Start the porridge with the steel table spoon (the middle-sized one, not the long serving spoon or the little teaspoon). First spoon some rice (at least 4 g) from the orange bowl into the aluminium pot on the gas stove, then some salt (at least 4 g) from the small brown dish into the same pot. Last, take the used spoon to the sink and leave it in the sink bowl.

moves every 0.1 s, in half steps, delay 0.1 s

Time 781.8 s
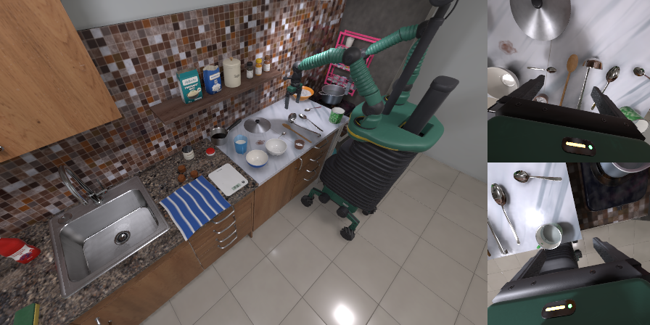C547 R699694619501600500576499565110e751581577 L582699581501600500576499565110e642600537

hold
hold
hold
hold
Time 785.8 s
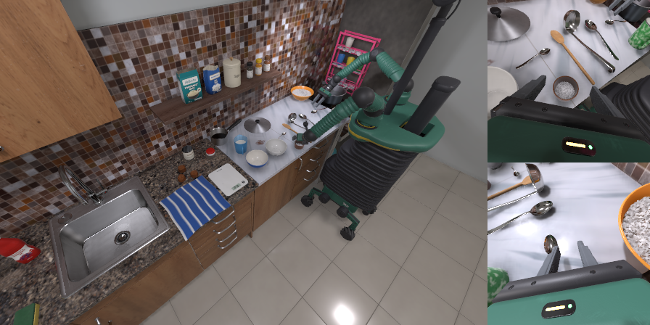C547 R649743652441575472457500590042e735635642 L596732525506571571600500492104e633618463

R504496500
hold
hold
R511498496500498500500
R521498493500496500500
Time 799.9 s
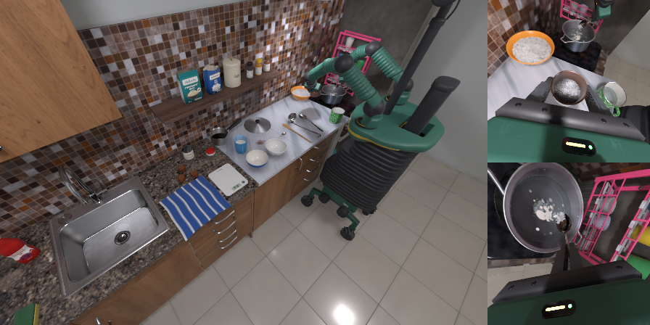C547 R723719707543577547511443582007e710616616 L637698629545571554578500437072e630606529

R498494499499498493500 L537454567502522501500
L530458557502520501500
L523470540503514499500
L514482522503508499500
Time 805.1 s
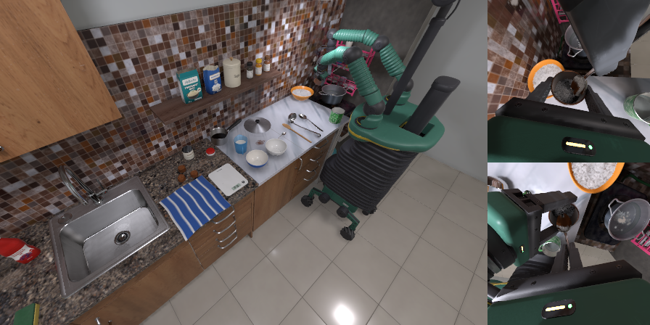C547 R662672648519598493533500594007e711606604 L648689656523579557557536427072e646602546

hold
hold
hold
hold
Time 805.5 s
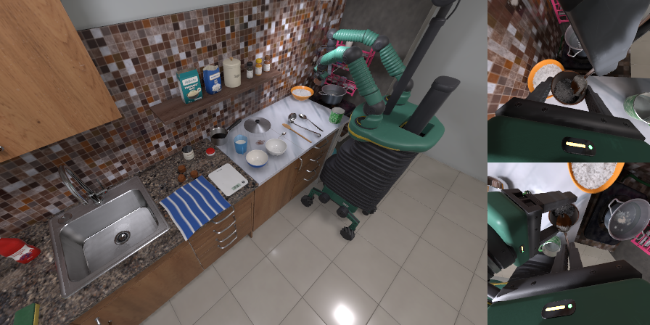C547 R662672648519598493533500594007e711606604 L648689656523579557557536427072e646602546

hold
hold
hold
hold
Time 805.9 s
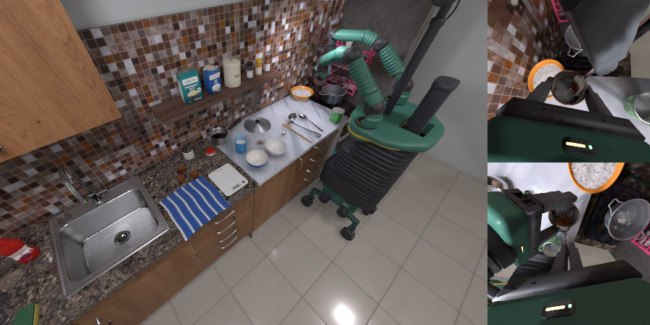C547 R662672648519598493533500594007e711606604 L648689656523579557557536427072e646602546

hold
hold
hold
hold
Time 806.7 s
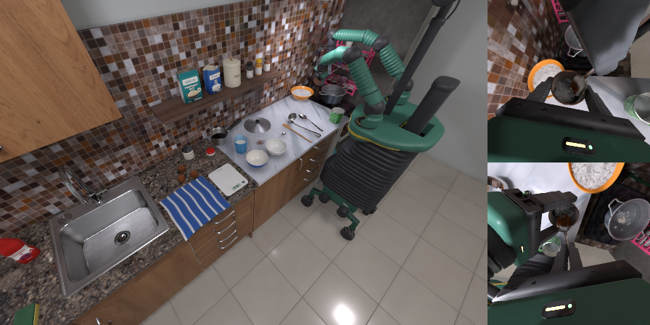C547 R662672648519598493533500594007e711606604 L648689656523579557557536427072e646602546

hold
hold
hold
hold
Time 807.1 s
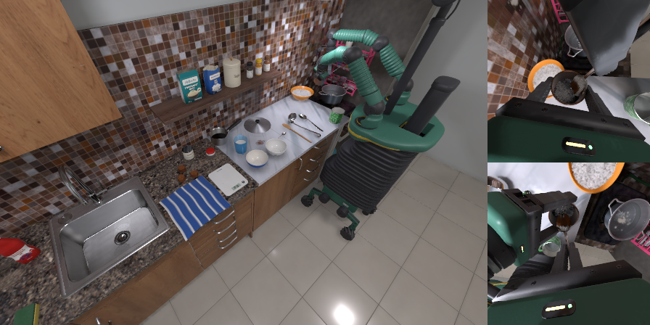C547 R662672648519598493533500594007e711606604 L648689656523579557557536427072e646602546

hold
hold
hold
hold
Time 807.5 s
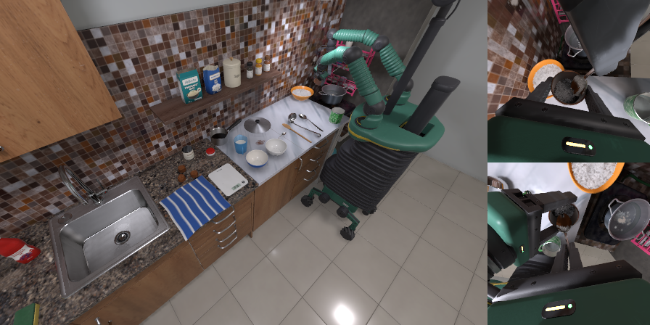C547 R662672648519598493533500594007e711606604 L648689656523579557557536427072e646602546

hold
R501500498
hold
R501500498
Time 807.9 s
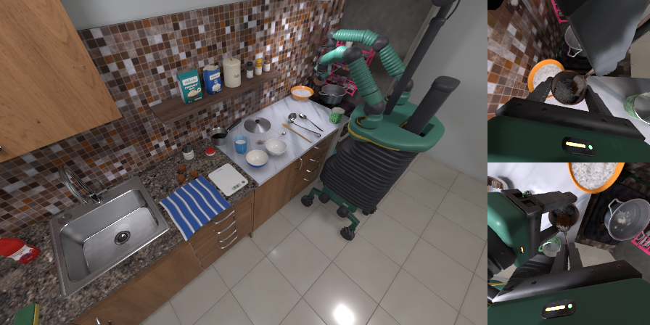C547 R662672648519598493533500594007e711606605 L648689656523579557557536427072e646602546

R501500498
R501500498
R501500498
R501502498
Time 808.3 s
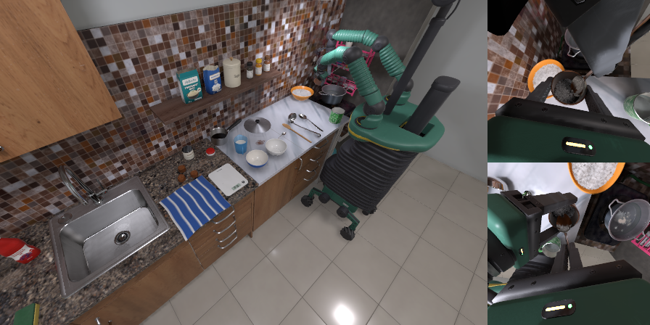C547 R661673648519598493533500594007e711606605 L648689656523579557557536427072e646602546

hold
R501500498
R501500498
R504496497
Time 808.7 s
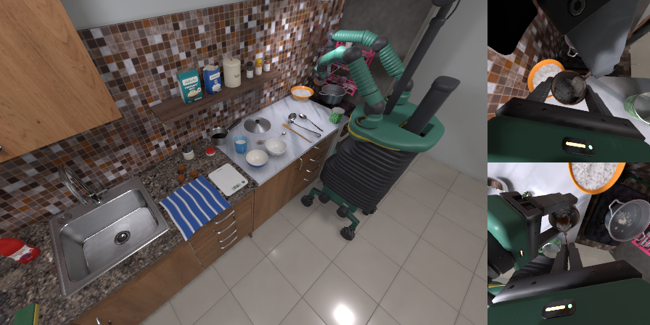C547 R661673648519598493533500594007e711607605 L648689656523579557557536427072e646603546

R504496497
hold
hold
hold
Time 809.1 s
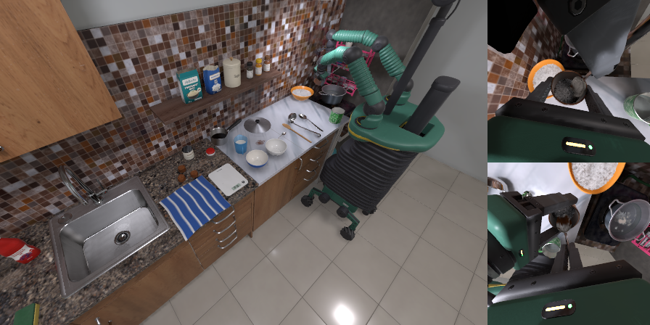C547 R661673648519598493533500594007e711607605 L648689656523579557557536427072e646603546

hold
hold
hold
hold
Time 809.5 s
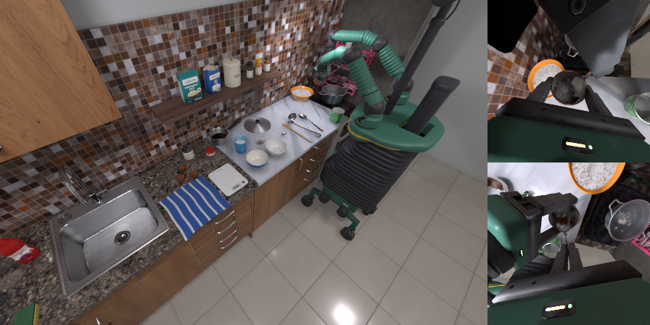C547 R661673648519598493533500594007e711607605 L648689656523579557557536427072e646603546

hold
L502498496e517496511
Le532492516
Le536492517
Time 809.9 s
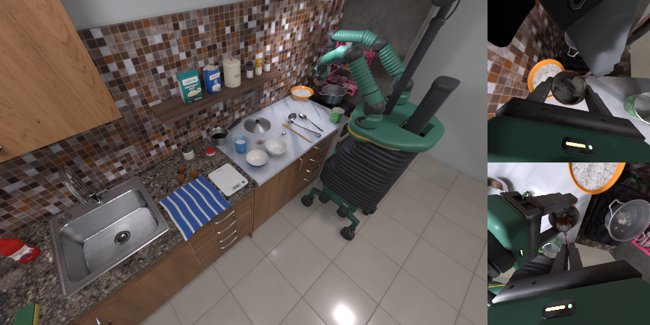C547 R661673648519598493533500594007e711607605 L648689656523579557557536427072e647602547

Le535494519
Le535494519
Le535498519
Le535500519
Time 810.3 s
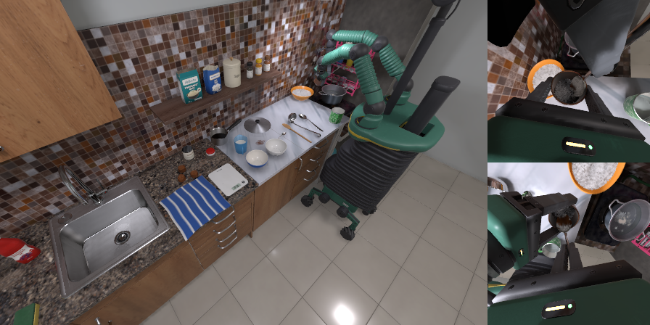C547 R661673648519598493533500594007e711607605 L648689656523579557557536427072e655600550

Le535500519
R506502496505500509500 L501496498502500510500
R512510495508502520500 L501496498506500521500
R518518491512502535500 L502496496512500535500
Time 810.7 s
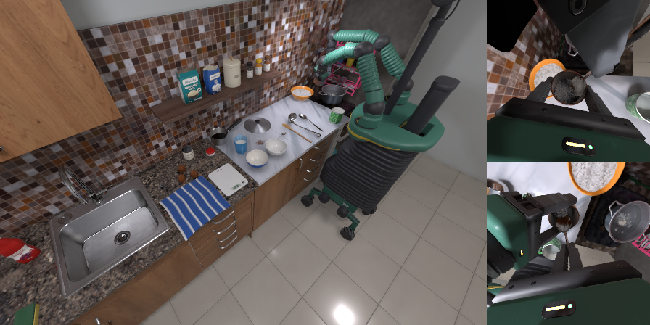C547 R661674648515599495533500594007e712605604 L647690656519579558556540427072e662599553

R523526489518500546500 L504496497518500546500
R523532489518500553500 L504494497518500553500
R518536491518500553500 L501496498520498554500
R512536495518500551500 L500498500519500552500
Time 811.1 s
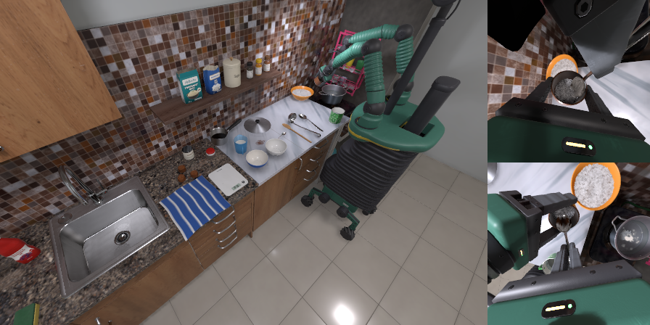C547 R665681646480598507534500594007e732589593 L647690656493573568537565433072e668594548

R504534497516500545500 L496500498515500547500e504502506
R501530498514500540500 L498498499514500540500
R498526499512500535500 L498498499512500535500
R500520500511500528500 L501496498511500528500
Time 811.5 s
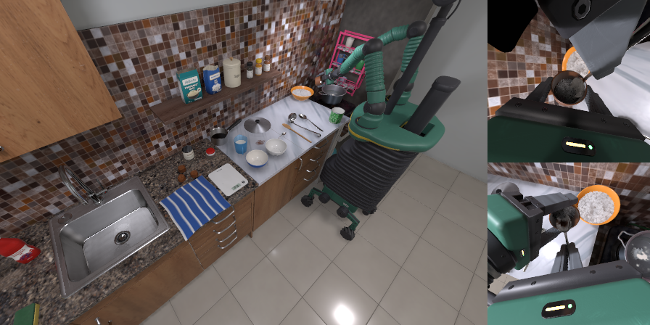C547 R666689646450585517533500594007e744584588 L647690656471559575513580442072e670594549

R502512501508500520500 L501496498508500520500
R503506499505500513500 L501496498505500513500
R499502497503500508500 L499496497503500508500
hold
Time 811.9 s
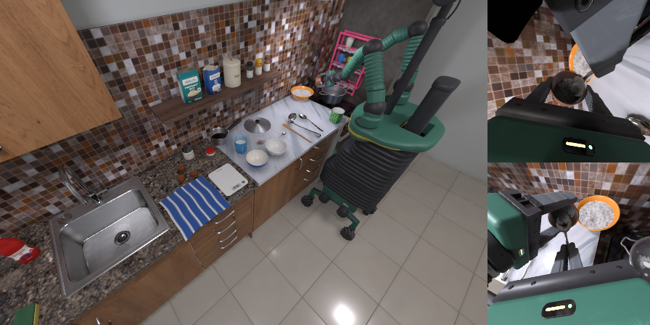C547 R667692646439577522534500594007e747584591 L647690656463551578502584446072e671596552

hold
L502496496498500490500
R501494498503500504500 L502496496493500479500
R499490497502500505500 L502496496489500468500
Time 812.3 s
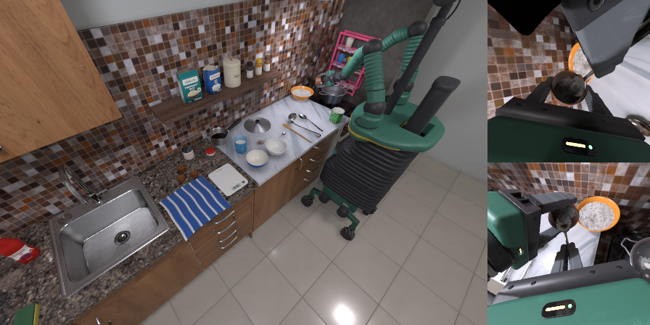C547 R666692646439576522534500594007e747584592 L647690656465553577506583445072e671596551

R497488496502500505500 L501496494486500460500
R496488498502500505500 L503496495485500457500
R496486498 L502494496487500458500
R504482495503500504500 L504492497486500460500
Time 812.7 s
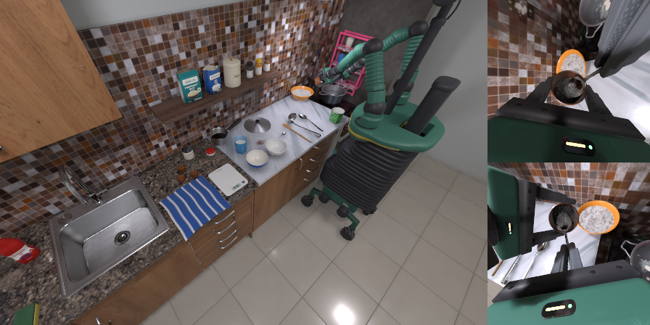C547 R666690646436573523534500594007e748584591 L647690656486570570532570436072e669593548

R512478493503500504500 L504492497486500460500
R520470490 L504494495487500463500
R521462488498498499500 L503496495489500463500
R516466490497498496500 L500496496491500469500
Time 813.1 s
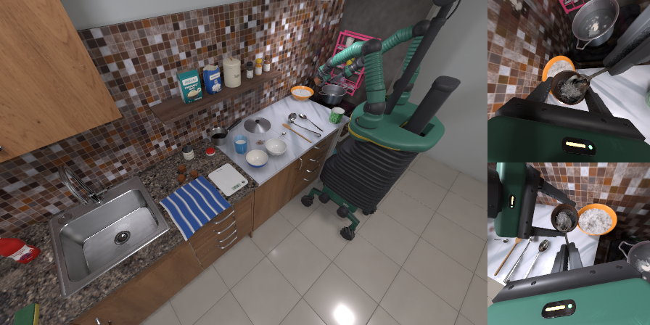C547 R669685645435572524534499594007e750583586 L648689656505578563547554430072e669595550

R510474494498500495500 L499494497493502479500
R506482496 L501496498496502489500
hold
hold
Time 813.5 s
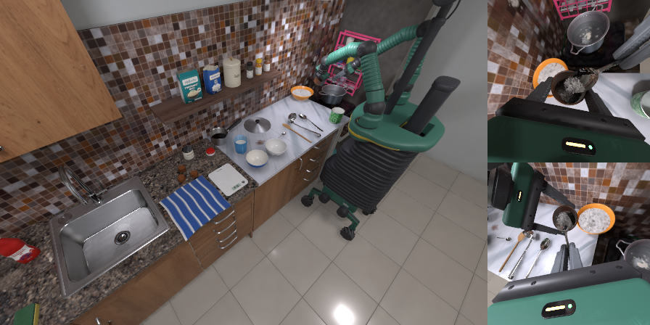C547 R671681645437574523534500594007e752582580 L648689656516579559554543428072e666598552

L502496496
hold
hold
R504492506499504497500
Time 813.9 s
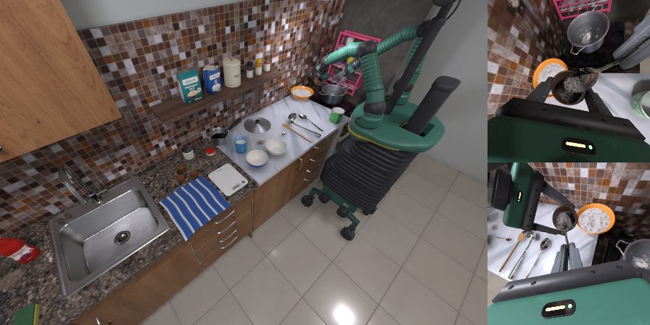C547 R671681645436574523534500594007e752582580 L648689656516579559554544428072e665598552

R509488518496508494500
R518484536496514489500
R530482552495520487500 L502496496499500497500
R547490563495528488500 L501496494496500485500
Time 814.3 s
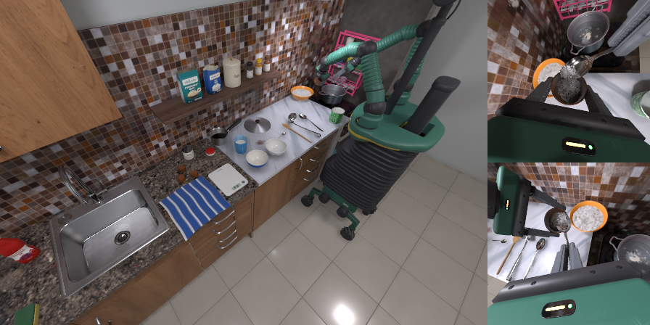C547 R674679651443578525541500591007e752582581 L648689656516579559554543428072e665598552

R562502568495534491500 L498496490490500471500
R576518573495538491500 L496494485482500449500
R585532577495540491500 L495492478477500433500
R589542581496538494500 L492492476477500429500
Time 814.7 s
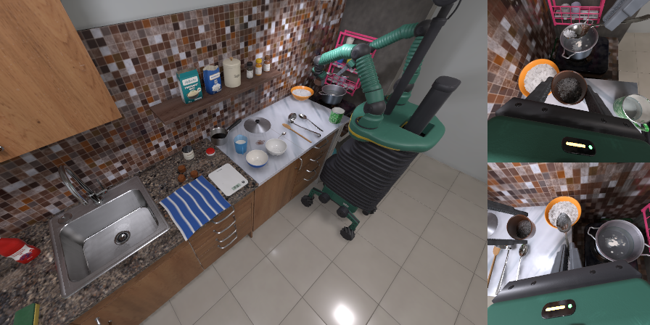C547 R691682668458583536565500576007e752583587 L648689653543576549564513424072e655606557

R589548583496536494500 L492494476478500431500
R582550578495530493500 L493492477481500439500
R576550573493522492500 L494492479483500447500
R571554573492514489500 L494494479486500455500
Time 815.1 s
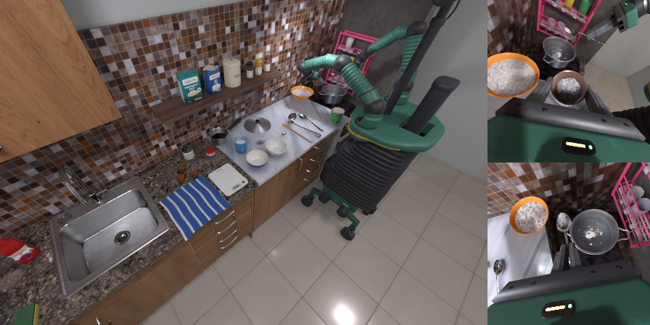C547 R706692684469587539579500561007e751585596 L646688649570559540562476425072e643619562

R567562573494508486500 L496494480489500463500
R558566568494504479500 L496494485492500471500
R549562559493502477500 L497496488493500477500
R532550540493498474500 L499496488494500484500
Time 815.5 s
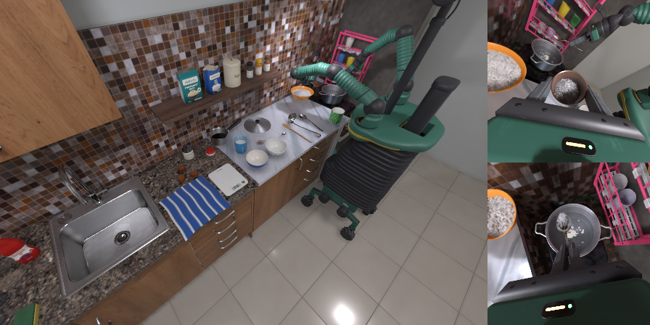C547 R720706700482592535582494557007e747594613 L645687646583543536554456428072e635632563

R515536520494494471500 L499496488496500489500
R504524506498488463500 L500496491499500497500
R497516501500482455500 L499496493504500506500
R494512499501474447500 L501496494507500517500
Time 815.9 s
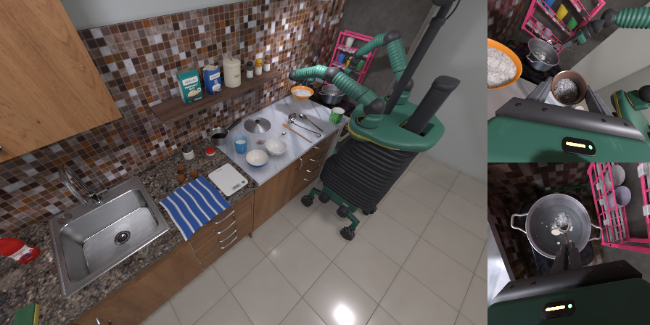C547 R723715705506595530573475564007e732605621 L644687645585540535552453429072e633635563

R494510499504468442500e413546491 L503498495509500527500
R496506500504464442500e418548487 L502498496513500537500e539430492
R497504501503462444500 L502498496517500548500
R497502501504462451500 L503498495518500555500
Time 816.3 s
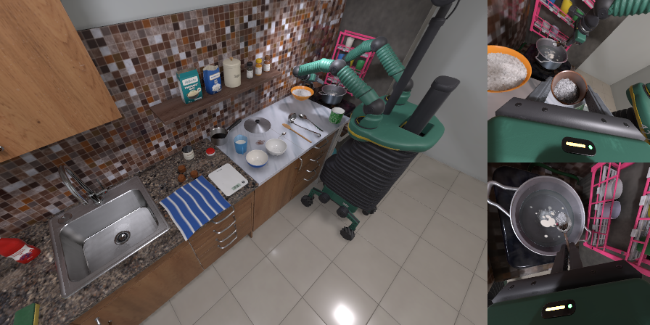C547 R722717706533587536543452576007e719611619 L644688645575554539560471426072e638624561

R496502500502466459500 L501500494519500558500
R496500498501474470500 L500498496515500547500
R496500498501482480500 L500496496511500532500
R498500499501490489500 L499496497506500516500
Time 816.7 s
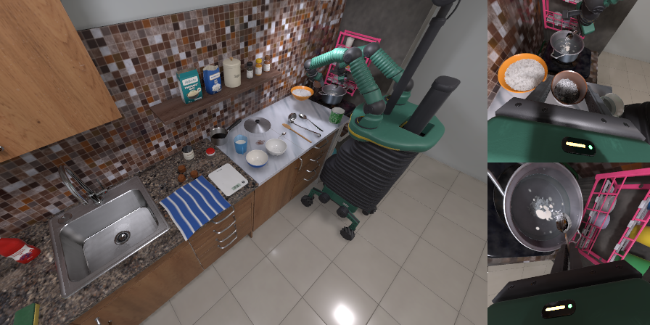C547 R722718707546576546511443582007e707619615 L645689645551572547565504424072e650606555

hold
hold
hold
L502496496500500500500
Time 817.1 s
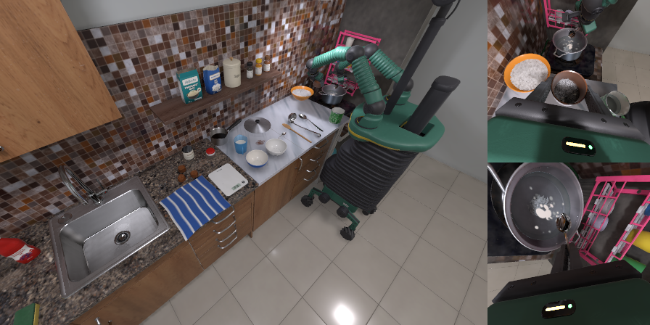C547 R722719707547574548507443582007e706620614 L644689645548573548565508424072e653604554

hold
hold
hold
hold
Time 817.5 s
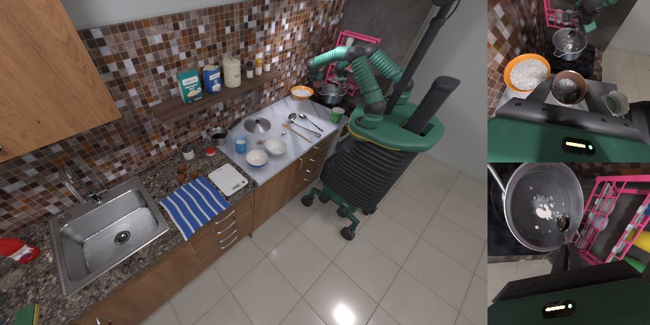C547 R722719707547574547507443582007e706620614 L644689645548573548565507424072e653604554

hold
R502490496499506506500
R503482495497512512500
R503470493493520519500
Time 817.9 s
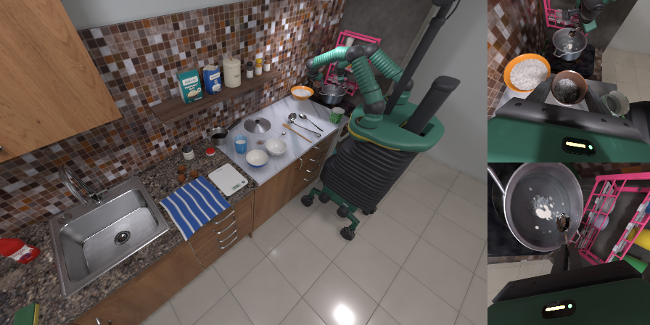C547 R722718707547576546511444582007e706619615 L644689645548573548565507424072e653604554

R503460493492528525500
R503452493489530528500
R499444493487528527500
R488432483486522524500
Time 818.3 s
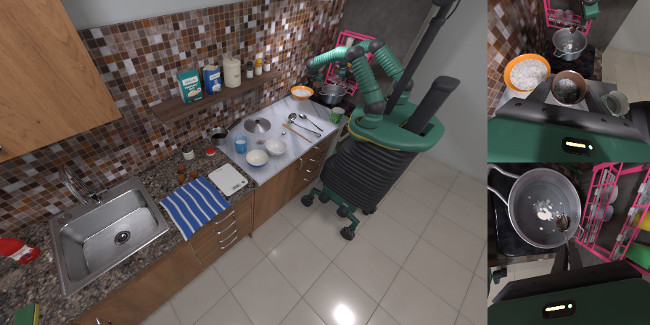C547 R722709706540586532536454581007e715613618 L644689645548573548565507424072e653604554

R475420468484516523500
R457406450481506520500
R443398434480498519500 L499496497
R429394421479492516500 L501496503504500506500
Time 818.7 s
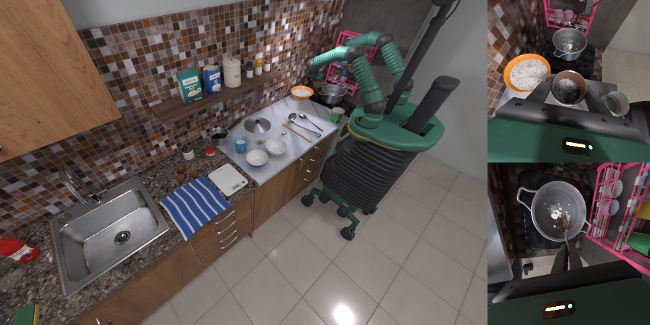C547 R715692699527595518549470582007e724606617 L645689645548573548565507424072e653604554

R418394413478488514500 L505498509505500513500
R411398408477486511500 L508498520507500521500
R406404405476484508500 L511498528509500527500
R406414405479484506500 L513498533510500529500
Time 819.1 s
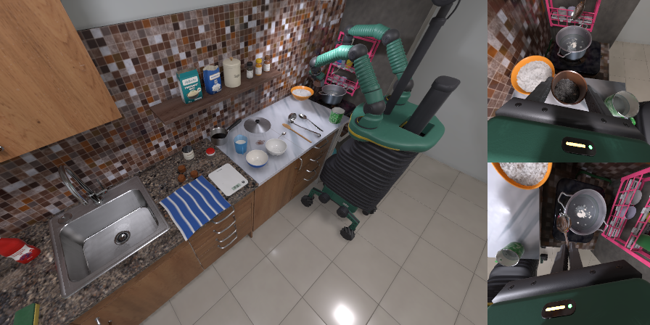C547 R697670681516599505543488589007e727599610 L646689649539576551563518425072e655602554

R410428407484484501500 L511496532510500529500
R419448411487488498500 L509496522508500524500
R429468417490492497500 L506496514507500517500
R439490419493496497500
